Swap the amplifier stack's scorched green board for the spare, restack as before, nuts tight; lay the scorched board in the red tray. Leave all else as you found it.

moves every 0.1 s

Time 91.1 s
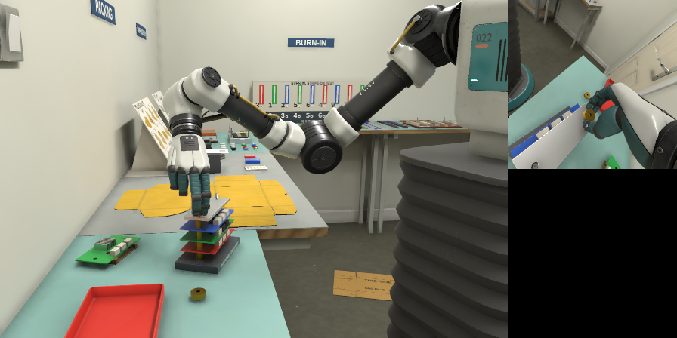C512 R475563454500600500513500401022t515528625i524565626m507566626r490542556l478542551e538541497

R501499500500555500500t500495499i500506499m500505499
R502498499500557500500t500494500i499507500m500506499r500499502l500499501
R502498498500557500500i499507500r500499506l501498505
R502499498500557501500i500503500r500499505l500499504
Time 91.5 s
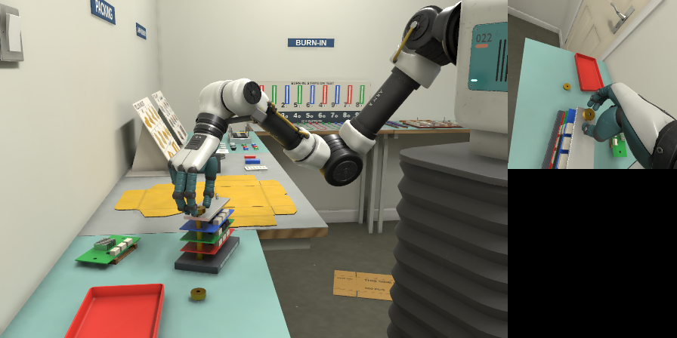C512 R475562455500600500442500418035t515522624i523573625m507572625r490541560l479540554e551549502

R501499498500557501500l500499503
R502499498500556500500i500499500r500500502l501498503
R502499499500556499500m500500501r500500502
R502499499501556499500r500500502l501499502
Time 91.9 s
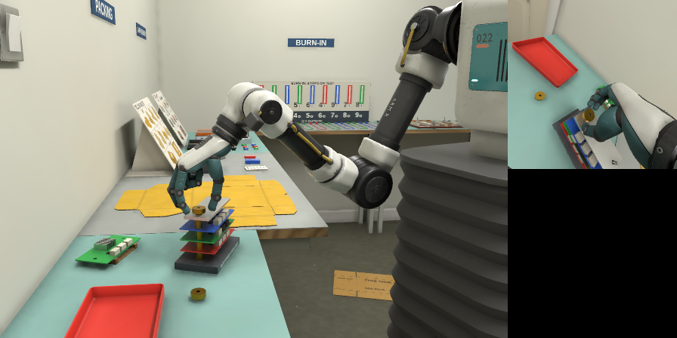C512 R475562454500600499402499480036t515522624i524572625m507573625r490540563l479538557e562557482

R501499499502555499500r500500502l500500501
R501500498502556499500r500500502
R501500497501557500500r500500502l500501501
R502499497501558500500
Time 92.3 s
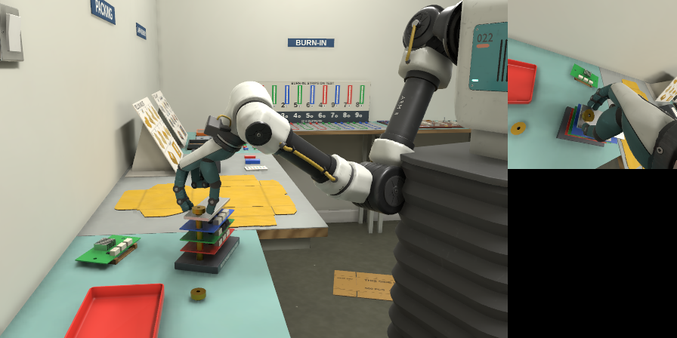C512 R475563454499600499414500552035t515522624i524572625m507572626r490540566l479539559e564555461

R501499497501558499500l500501501
R501498498501557499500
R501498499501541500500
hold
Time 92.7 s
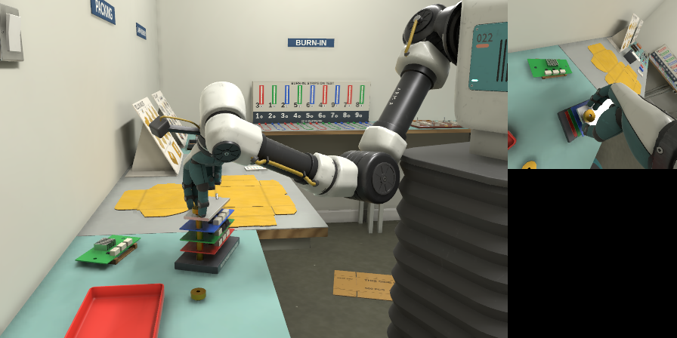C512 R475563454499600501462499593035t515522624i524572625m507572626r490540566l479539559e555547453

R502498500500505500500
hold
hold
R501499499t500510500i500491500m500490500
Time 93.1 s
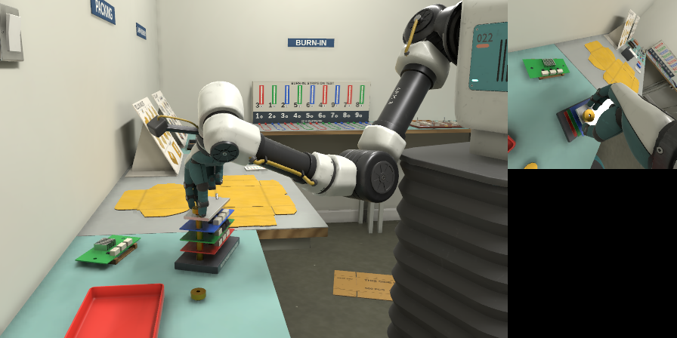C512 R475562454500600501464499593035t515522624i524572625m507572626r490540566l479539559e554546452

Rt500511500i500488500m500488500
Rt500503499i500499500m499498499
Rt501506498i500500499m499499498r500500499l500500499
Rt501512496i499497498m499496497r500500497l501500497
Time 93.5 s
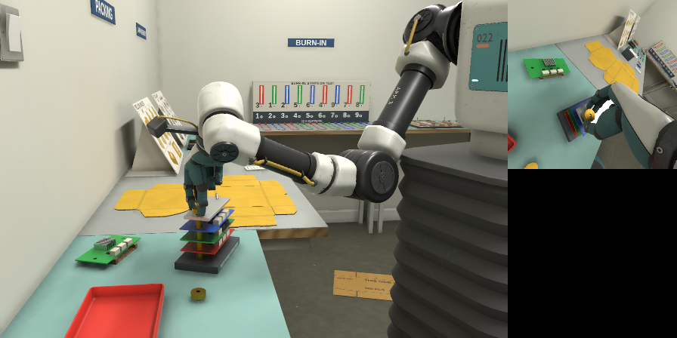C512 R475563454500600500464499593022t515528624i524566625m506565624r490540565l479539559e554546452

Rt501514496i499494498m500494498
Rr500500497l501501497
Rr500500497
R501498500500492500500l500500498
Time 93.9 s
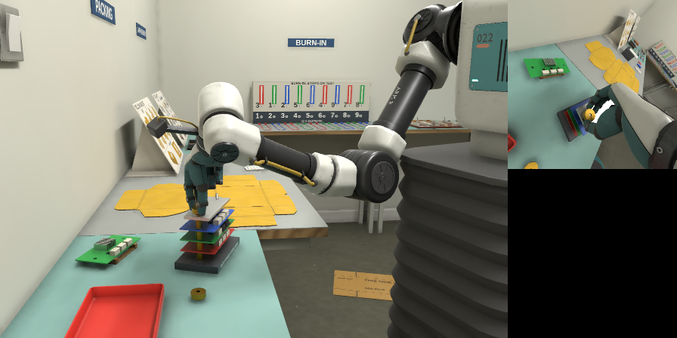C512 R475563454500600501463499593019t515530624i523564624m506564624r490540561l479540555e555546452

R501498500500472500500r500500497l500500498
R501498500500453500500t502513497l500500498
R501498501500443500500r500501497l500501498
R501498501500442500500
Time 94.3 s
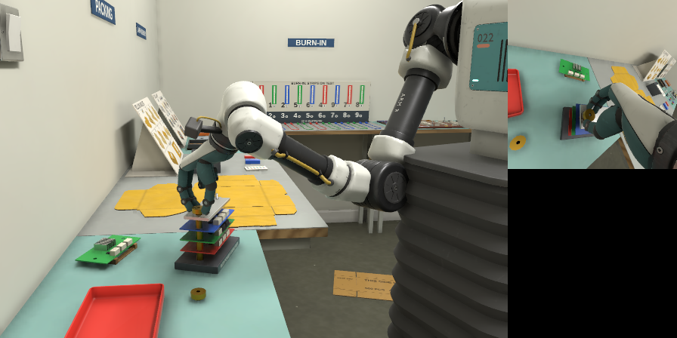C512 R475563454500600500417500556019t516530624i523564624m506563624r491541558l479540553e562552457

R501498500500441500500
R500498500500443500500t499512496r499501498l500501499
R500498500499443501500
R501498500499443500500
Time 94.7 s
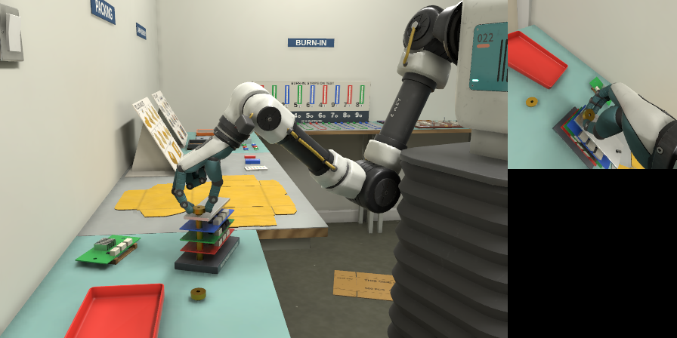C512 R475563454500600500401500484019t516530624i523565624m506563624r490542556l478542551e563557474

R501498500500444500500
R501498499500444500500
R501498499499443499500
R501498500499442499500
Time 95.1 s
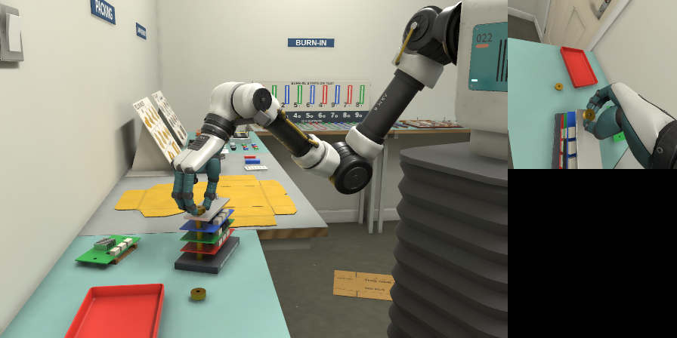C512 R475563454499600501439501420019t516530624i523565624m506563624r490542556l478542551e555553498

R501498500499442499500
R501498499500442499500
R501498499500441499500
R501498499499447499500
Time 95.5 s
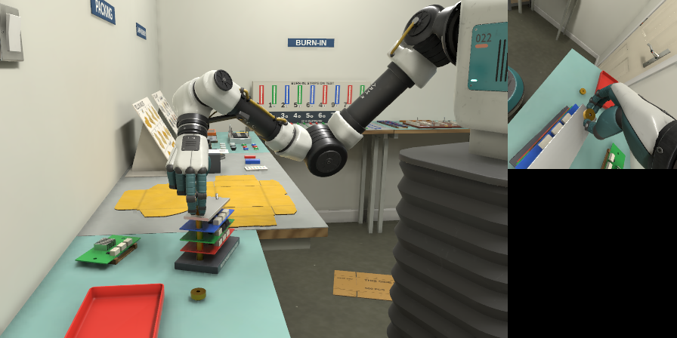C512 R475563454499600501512501401019t516530623i523565624m506564624r490542556l478542551e541543500

R501497499499465499500
hold
Rt498512497i500494499m500495498r500501499l500500499
hold
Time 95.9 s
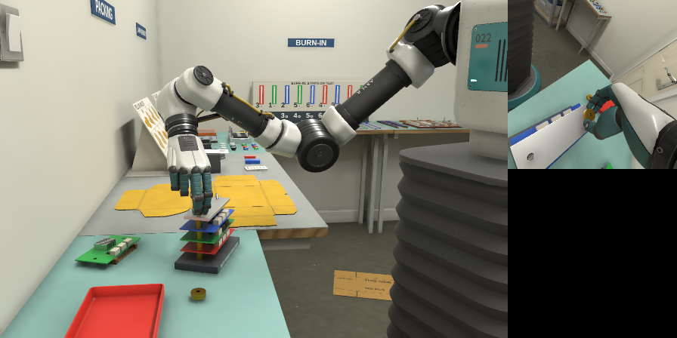C512 R475563454500600500533500406019t515530624i524565625m506564624r490542556l478542551e536539495

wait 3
R501498500
hold
Rt501512497
hold
hold
R502497500500501501500t501509498i499497499m500496499
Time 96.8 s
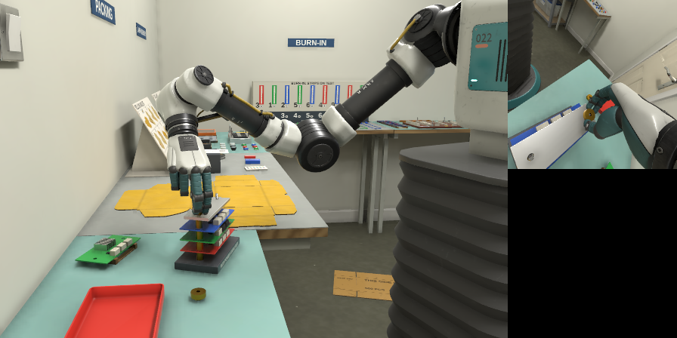C512 R475562454500600500532500405019t515530624i524565625m506564624r490543555l478542550e536539495

R502497500500506501500t500502500i500499500m500499500
R502498500500524500500t500499500i500501500m500501500
R502498500500543500500t500497500i500503500m500503500
R502499500500555500500t500494500i500505500m500505500r500500501
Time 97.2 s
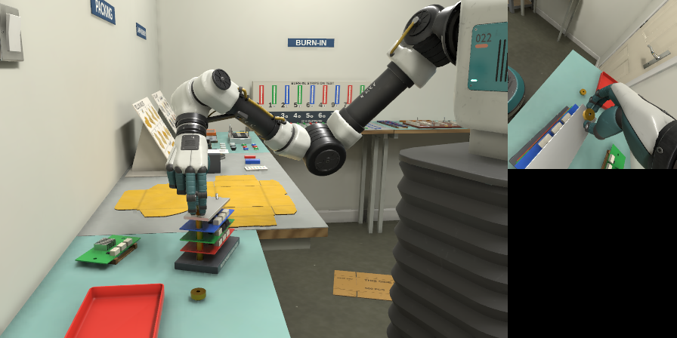C512 R475562455500600500495500400025t514528624i524567625m506567625r490543555l478542550e541543501

R502498500500557500500t501494500i500507500m500506500r500499502l500499501
R502499499500557500500i500505500r500498506l501498505
R501498498500558500500i500501500m500502500r500499504l501499504
R501499498500557501500t500499500r500499507l501499506
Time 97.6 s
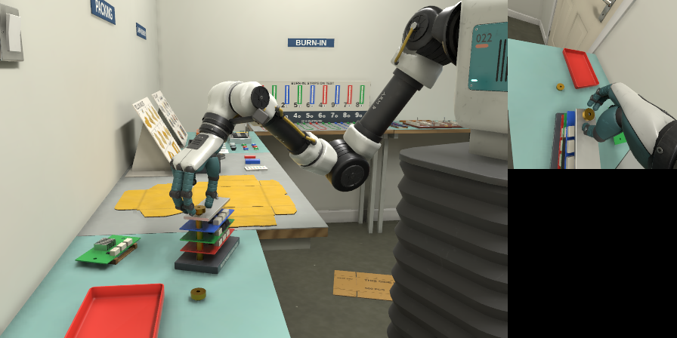C512 R475562455500600500428500431035t515522624i524572625m506572625r490541561l478540555e554552500

R501499498500556500500
R502500499501555500500l500499504
R502499499501555500500r500500502l500500502
R502499498501556499500
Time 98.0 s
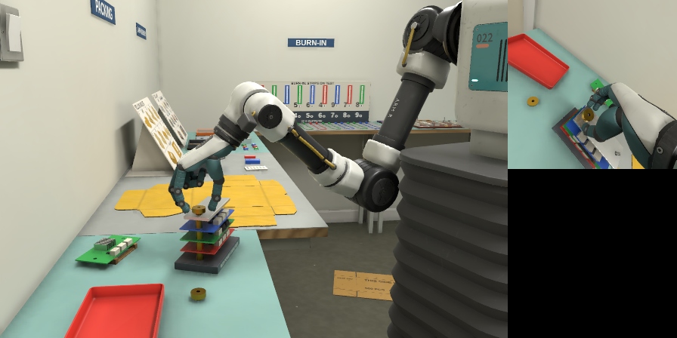C512 R475562455499600499400499497035t515522624i524571625m506572625r490540566l478539559e563558476

R502499498501557499500
R501499498501558499500
R501499498502558499500
R501499498501558499500
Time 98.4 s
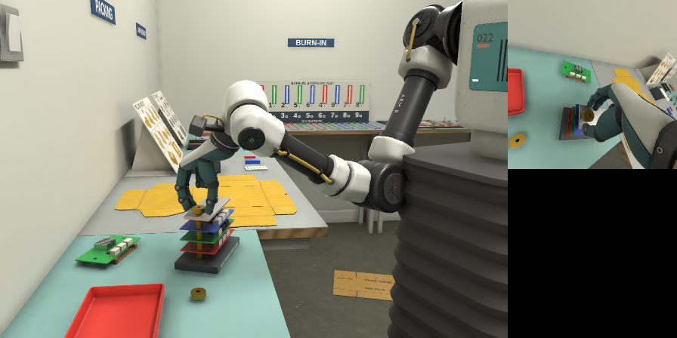C512 R475562454500600500426500568035t515522624i524571625m506572625r490540566l479539560e562553458

R501498498501556500500
R501498499501540500500
R501497499501519500500
hold
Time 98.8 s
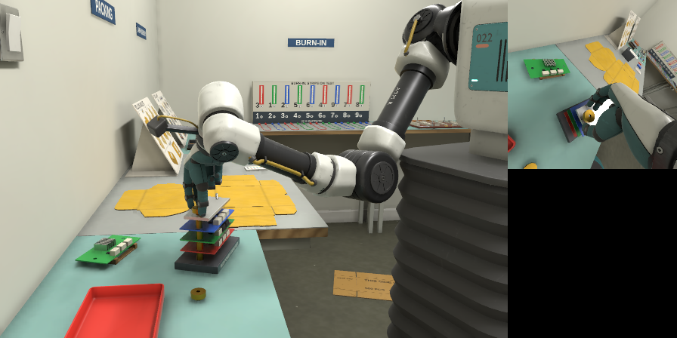C512 R475562454500600501463499593035t515522624i524571625m506572625r490540566l479539560e555546453

hold
R502498499500500500500
R501499499
hold
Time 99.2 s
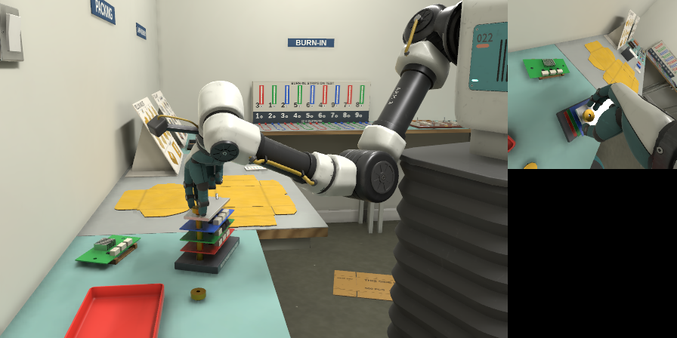C512 R475562454500600501464499593035t515522624i524571625m506572625r490540566l479539560e554546452

Rt500510500i500491500m500491500
Rt500503500i499500500m500499500
Rt501507498i499497499m500497499r500500498l500500499
Rt501512497i499495499m500496498r500500497l501500497
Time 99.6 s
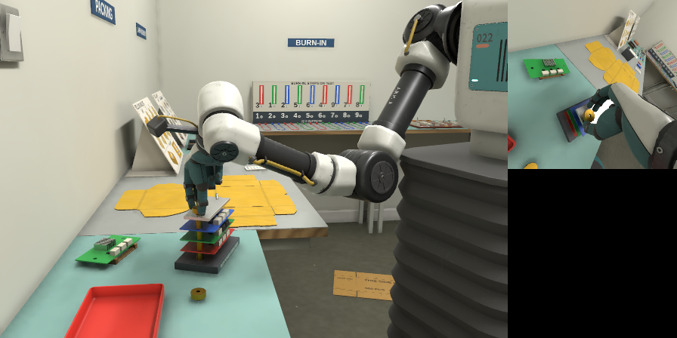C512 R475562454500600501464499593025t515528624i523567625m506568624r490540565l478539559e554546452

Rt501514496i499493499m500493498r500500497
Rt501513497r500500497l501501497
Ri500495499r500500497
Rr500500497l500500498
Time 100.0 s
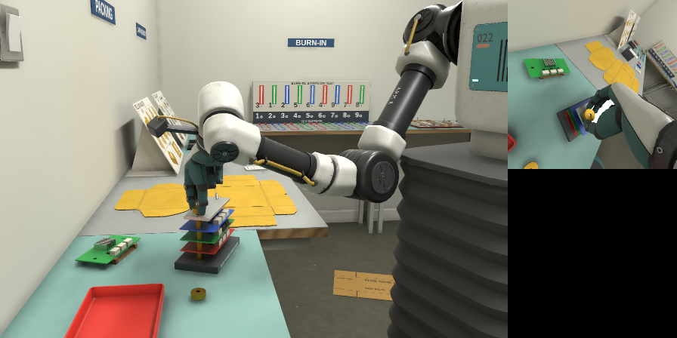C512 R475562454500600501463499593020t515530624i523564625m506564624r490540561l479540555e554546452

R501498501500492500500t502512497r500500497l500500498
R501498501500472500500t502513497l500500498
R501498501500453500500r500501497l500501498
R501498501500443500500l500501498
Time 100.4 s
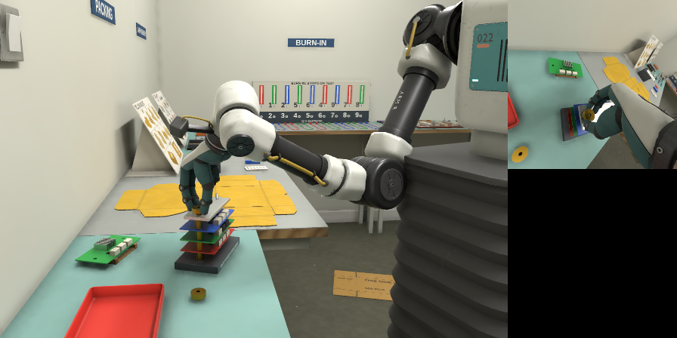C512 R475562454500600500430500571019t516530624i524564625m506564624r490541558l479541553e559550455

R501498501500442500500
R501498501500441501500r500501499l500501499
R500498500500441501500t500512496l500501499
R500498500500442501500
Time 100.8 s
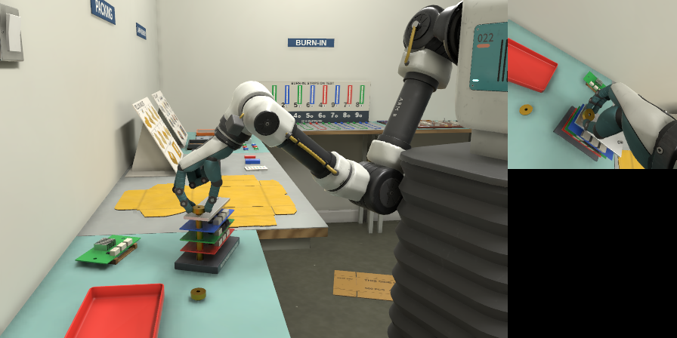C512 R475562454500600501400500502019t516530624i524565625m506564624r490542557l478542551e564557469

R500498500500444500500r499501499
R501498500500443500500
R501498500499444500500
R501498499499443500500
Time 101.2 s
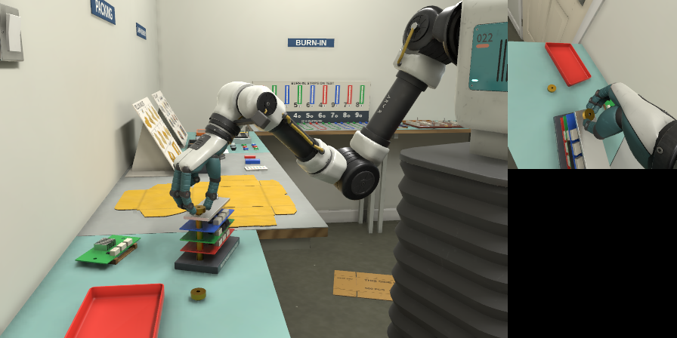C512 R475562455500600501425501434019t517531624i524565625m507564624r490542556l478542551e557555492

R501498499499441500500t498512497i499493498m500496500r500501500
R501498499499441499500
R501498500499441499500
R501498500500441499500
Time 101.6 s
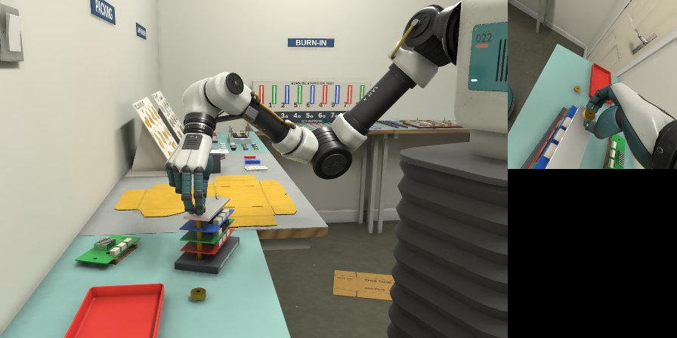C512 R475562455500600501492501400019t515531624i524565625m507564625r490543556l478542551e545545503

R501498499499446500500
R501498499499465500500
hold
R502498500500497500500
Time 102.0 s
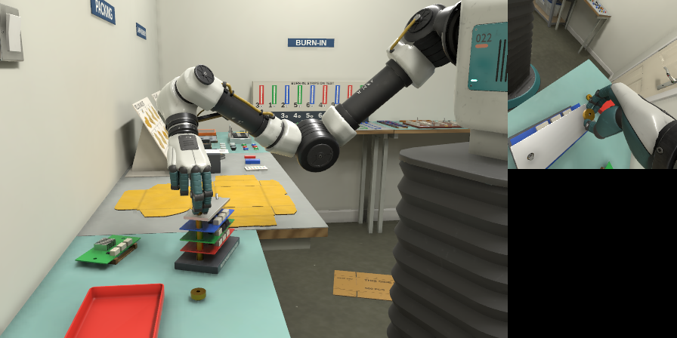C512 R475562454500600500532500405019t515531624i524565625m507564625r490543556l478542551e536539495

hold
Rt502511497m499495498
R502498499500501500500t501505499i499497499m500498499
R502498500500503500500t500499500i500501500m501500500
